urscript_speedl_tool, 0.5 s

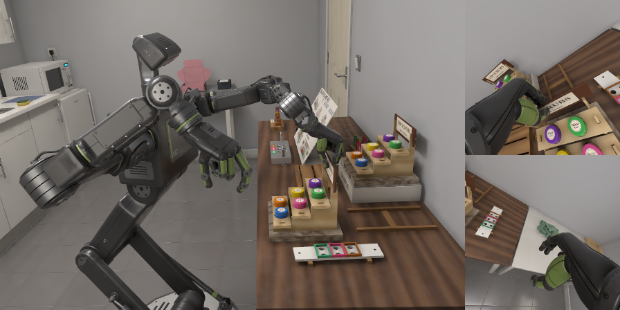R -41 338 736, 0 100 1, 95 0 -33, 57, tips 15 11 124, 24 82 125, 6 83 125, -10 40 66, -22 39 60. L 271 465 1106, 4 100 1, -100 4 -4, 0, tips 15 -37 124, 23 -50 126, 6 -53 125, -10 -43 56, -22 -42 51. Base. Camera 671, -3 35 94, 100 7 0

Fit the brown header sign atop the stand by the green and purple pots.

speedl(in_tool([0.000, 0.000, 0.000, 0.00, 0.00, 0.00]), a=5) # right
rq_move(105) # right
set_thumb([0.000, 0.000, 0.000]) # right
set_index([0.000, 0.000, 0.000]) # right
set_middle([0.000, 0.000, 0.000]) # right
set_ring([0.000, 0.000, 0.000]) # right
set_little([0.000, 0.000, 0.000]) # right
speedl(in_tool([-0.002, 0.001, 0.020, 0.00, 0.00, 0.00]), a=5) # left
rq_move(255) # left
set_thumb([0.000, 0.000, 0.000]) # left
set_index([0.000, 0.000, 0.000]) # left
set_middle([0.000, 0.000, 0.000]) # left
set_ring([0.000, 0.000, 0.000]) # left
set_little([0.000, 0.000, 0.000]) # left
set_base([0.000, 0.000, 0.000])
